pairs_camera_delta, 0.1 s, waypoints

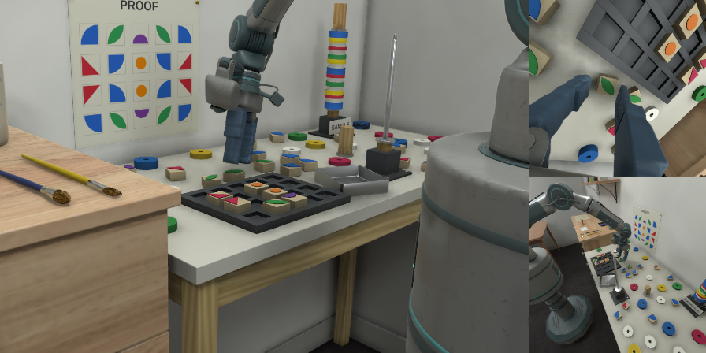R -65 -38 1196, -15 99 0, -37 -5 -93, 43. Base. Camera 348, 4 -96 -28

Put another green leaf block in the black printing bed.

position x=-4 y=+21 z=+0 rotation rx=+0.3 ry=+0.2 rz=+0.0
